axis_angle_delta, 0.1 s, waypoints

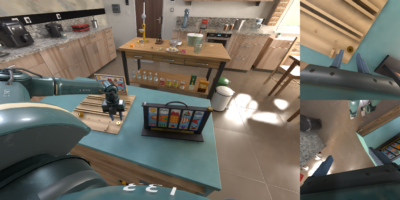R 320 -240 418, 0 0 -100, 0 100 0, 110. L 370 465 60, -1 1 -100, 61 -79 -1, 39. Base. Head 34 40. Camera 99 48 584, 63 43 -64, 56 -83 0

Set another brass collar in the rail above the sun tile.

right position: -0.1 0.1 0.0
left position: -0.1 -0.1 -3.2; rotation: 0.87 -0.32 -0.37 0.4
base: 0.0 -0.1 0.0
head: -0.1 0.0
